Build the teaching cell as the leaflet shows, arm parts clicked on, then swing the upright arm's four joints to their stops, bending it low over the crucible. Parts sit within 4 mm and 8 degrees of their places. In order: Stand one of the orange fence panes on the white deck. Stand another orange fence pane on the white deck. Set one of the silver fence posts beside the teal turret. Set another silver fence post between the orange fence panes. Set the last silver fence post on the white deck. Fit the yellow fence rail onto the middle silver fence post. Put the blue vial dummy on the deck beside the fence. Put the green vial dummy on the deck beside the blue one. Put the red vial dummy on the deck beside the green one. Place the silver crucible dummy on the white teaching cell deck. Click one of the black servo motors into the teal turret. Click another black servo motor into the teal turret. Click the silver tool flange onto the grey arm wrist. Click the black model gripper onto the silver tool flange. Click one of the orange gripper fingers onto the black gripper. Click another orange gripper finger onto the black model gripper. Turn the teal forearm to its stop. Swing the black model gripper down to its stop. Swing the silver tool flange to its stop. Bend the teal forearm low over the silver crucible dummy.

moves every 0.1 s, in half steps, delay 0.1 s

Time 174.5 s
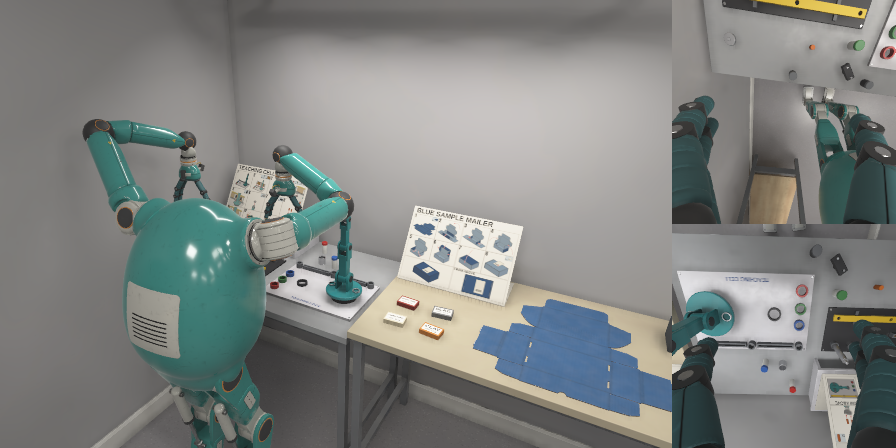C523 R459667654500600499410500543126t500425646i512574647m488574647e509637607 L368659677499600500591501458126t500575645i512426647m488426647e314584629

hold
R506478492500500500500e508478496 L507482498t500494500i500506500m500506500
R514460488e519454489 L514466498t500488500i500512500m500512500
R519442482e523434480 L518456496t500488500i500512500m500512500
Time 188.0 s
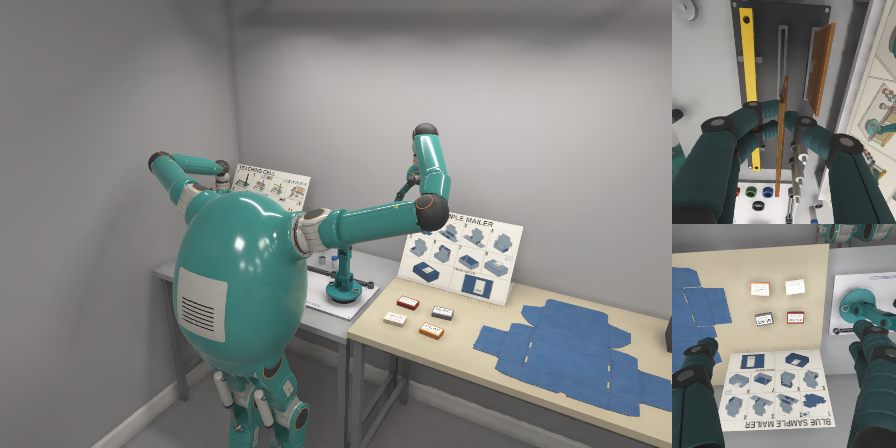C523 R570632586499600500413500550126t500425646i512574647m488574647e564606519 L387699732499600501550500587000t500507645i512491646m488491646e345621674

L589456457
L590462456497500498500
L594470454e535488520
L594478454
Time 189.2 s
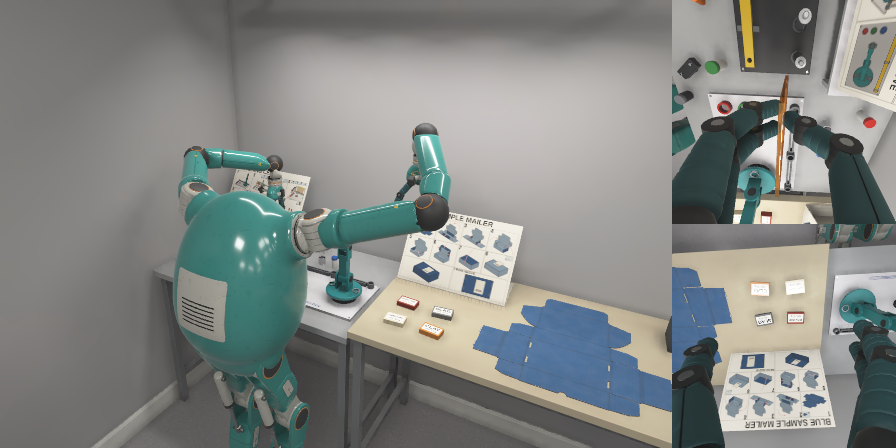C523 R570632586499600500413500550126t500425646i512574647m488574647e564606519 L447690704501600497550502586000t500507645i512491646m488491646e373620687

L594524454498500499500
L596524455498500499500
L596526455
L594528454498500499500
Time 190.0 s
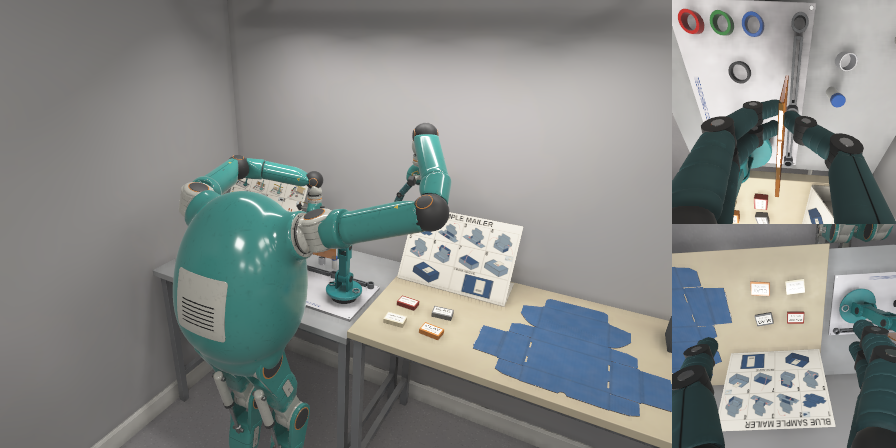C523 R570632586500600500413500550126t500425646i512574647m488574647e564606519 L491702684502600494550504586000t500507645i512491646m488490646e417630687

L593528455
L585530459500500497500
L575530465500500497500
L555532474
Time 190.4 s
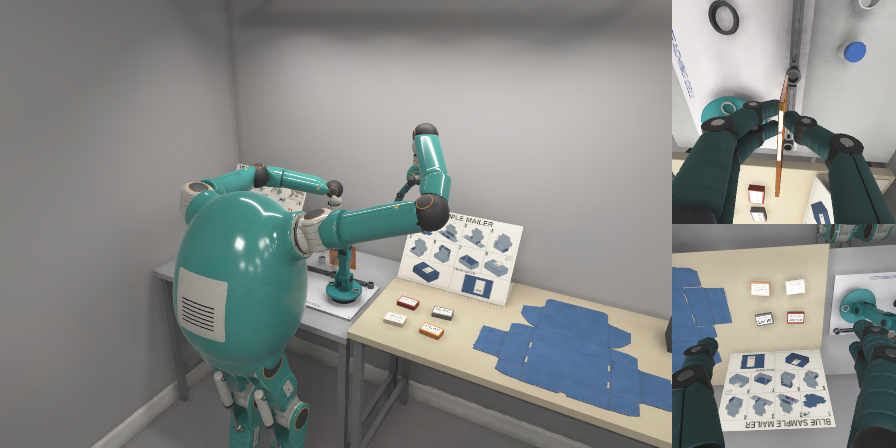C523 R570632586499600500413500550126t500425646i512574647m488574647e564606519 L510708675502600493550505586000t500507645i512491646m488491646e435636679

L538534481498500499500
L520534490
L508532496
L503518500
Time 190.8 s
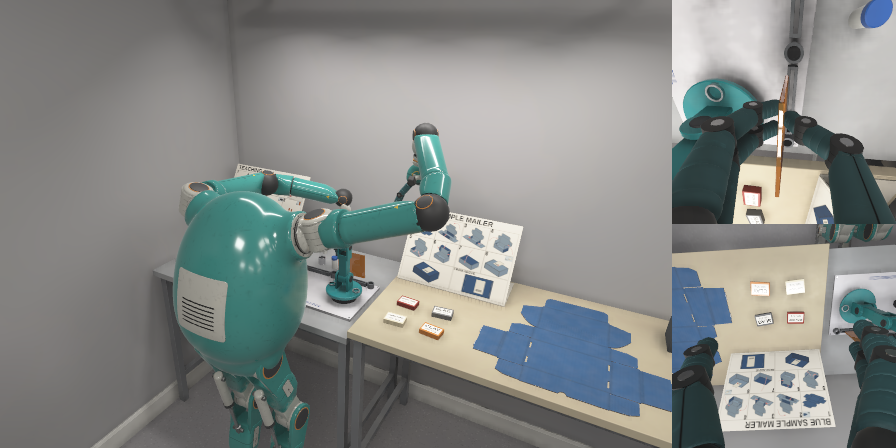C523 R570632586499600500413500550126t500425646i512574647m488574647e564606519 L515715673503600493550505586000t500507645i512491646m488491646e441641675

L500506500
L499500502501498498500
hold
L500498500500500500500
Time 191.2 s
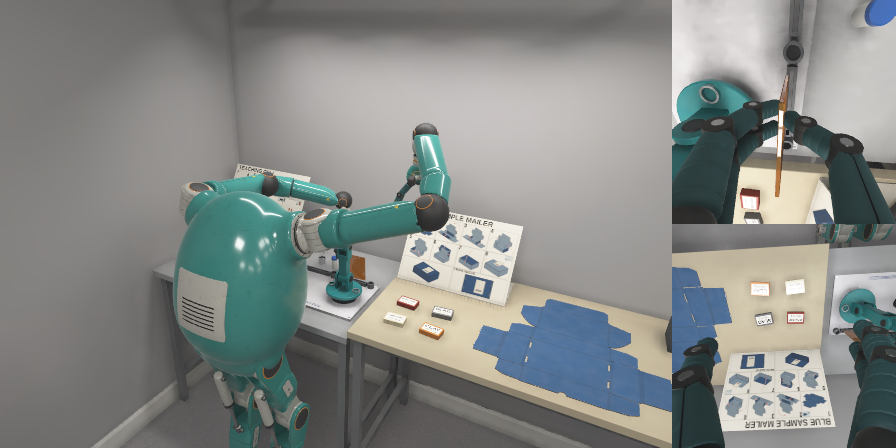C523 R570632586499600500413500550126t500425646i512574647m488574647e564606519 L515716673503600493550504587000t500507645i512491646m488491646e441641675

hold
hold
L504500505498500499500
L504498511497500498500
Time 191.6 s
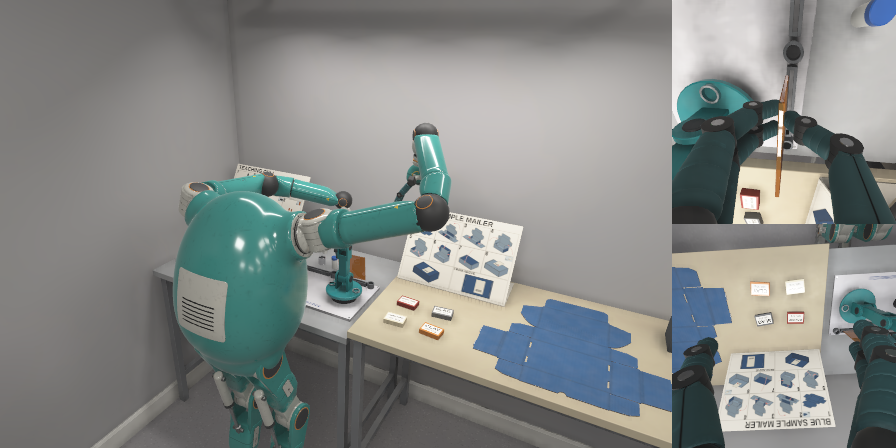C523 R570632586499600500413500550126t500425646i512574647m488574647e564606519 L515716673503600493550505586000t500507645i512491646m488491646e441641675

L504500508
hold
L500500500
hold
hold
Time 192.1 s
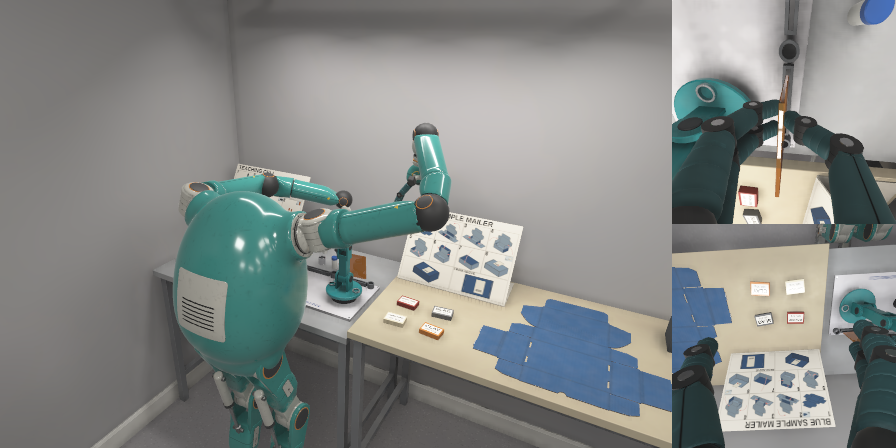C523 R570632586499600500413500550126t500425646i512574647m488574647e564606519 L516716674504600492550505586000t500507645i512491646m488491646e441642674

L500502500500498500500
L500504500
L500506500501498498500
L500508500
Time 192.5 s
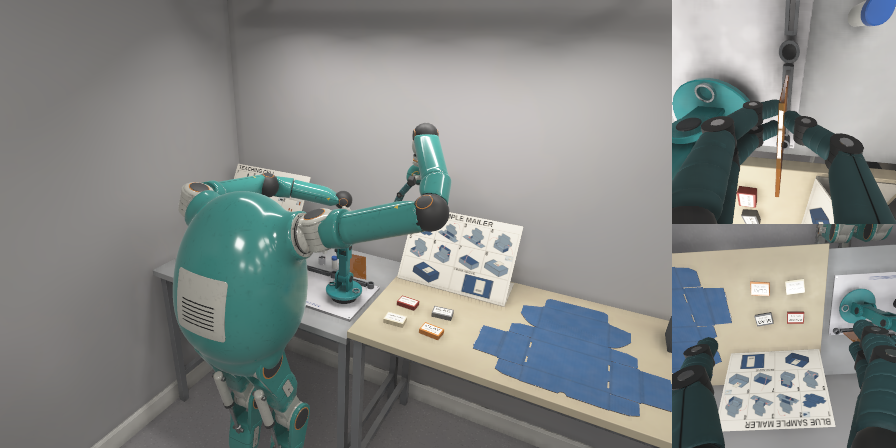C523 R570632586499600500413500550126t500425646i512574647m488574647e564606519 L516717674504600492549505587000t500507645i512491646m488491646e441642674

hold
hold
hold
L500506500
L500510500
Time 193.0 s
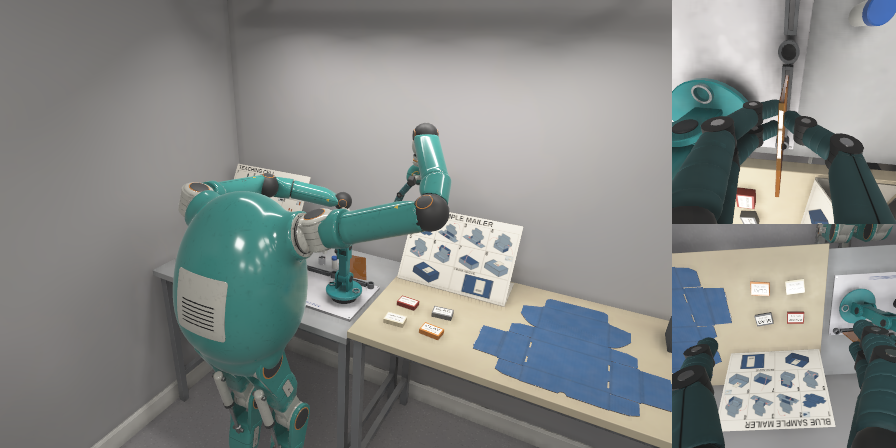C523 R570632586499600500413500550126t500425646i512574647m488574647e564606519 L516718674505600492549504587000t500507645i512491646m488491646e441643674

L500510500
hold
hold
hold
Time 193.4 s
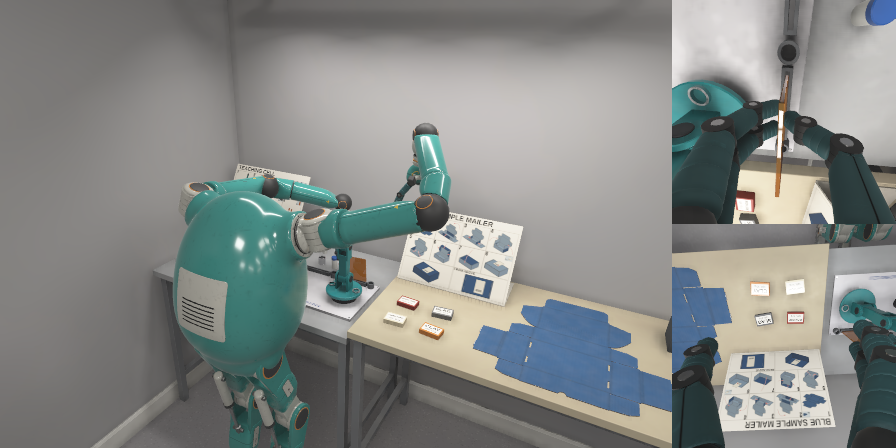C523 R570632586499600500413500550126t500425646i512574647m488574647e564606519 L516719674505600492549504587000t500507645i512491646m488491646e441644674

L496498502
L494500505
L494502505500500503500
L496502502
L501504498502500504500
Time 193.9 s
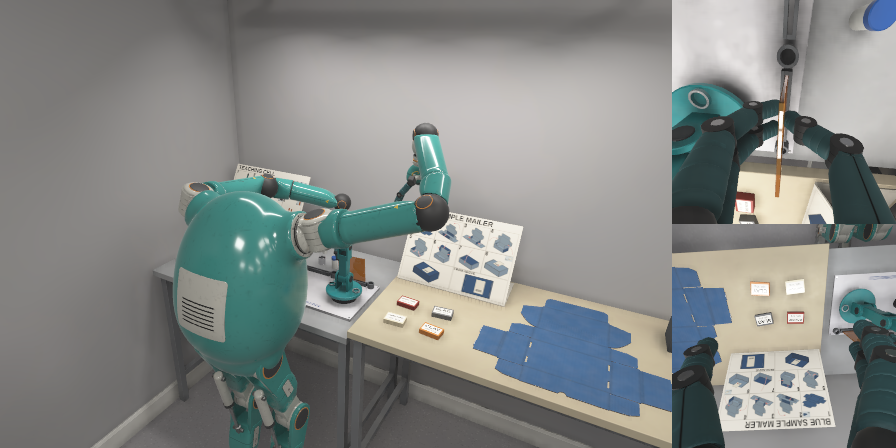C523 R570632586499600500413500550126t500425646i512574647m488574647e564606519 L515720675504600492549505587000t500507645i512491646m488491646e440644675

L504506498505500506500
L508508496505500506500
L507508498504500505500
L504512498
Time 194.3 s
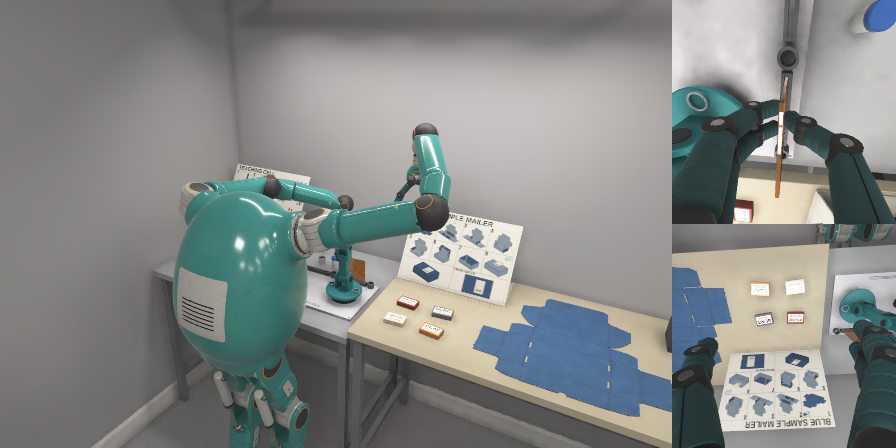C523 R570632586499600500413500550126t500425646i512574647m488574647e564606519 L516721675500600495549504587000t500507645i512491646m488491646e444644671

L501510498
L501508498
hold
hold
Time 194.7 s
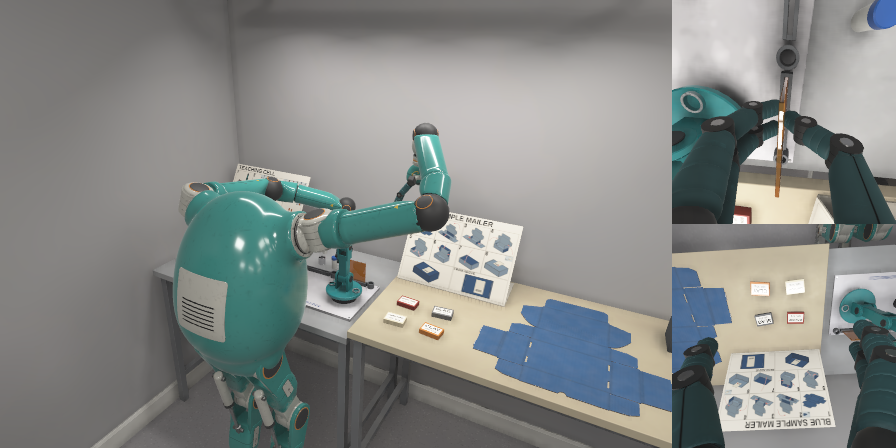C523 R570632586499600500413500550126t500425646i512574647m488574647e564606519 L516723674499600496549504587000t500507645i512491646m488491646e445645671

L500500500t500484492i500513494m500514493
L500498500t500494497i500505498m500505498
L500496500t500501500i500499500m500499500
L500492500t500502500i500498500m500498500
L500474500t500503500i500497500m500497500
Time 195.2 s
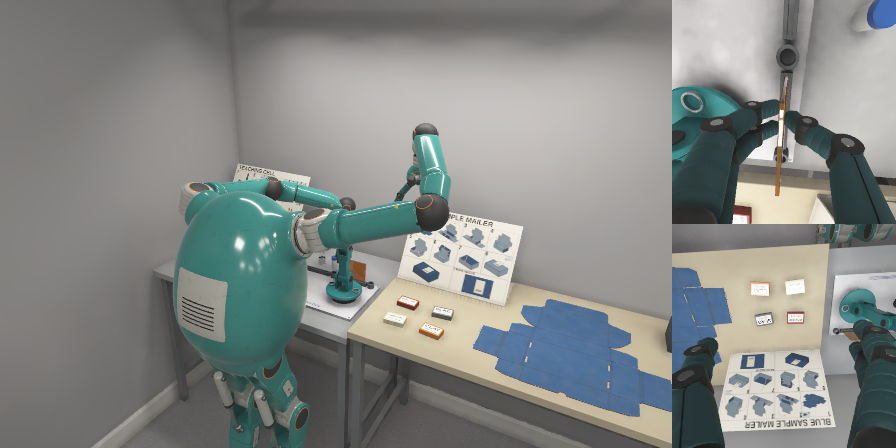C523 R570632586499600500413500550126t500425646i512574647m488574647e564606519 L516722674499600496549504587003t500509646i512489647m488489647e445645671

L497456500t500504500i500496500m500496500
L491444505t500514500i500489500m500489500
L476442514t500517500i500486500m500486500
L448454531502500501500i500489500m500489500
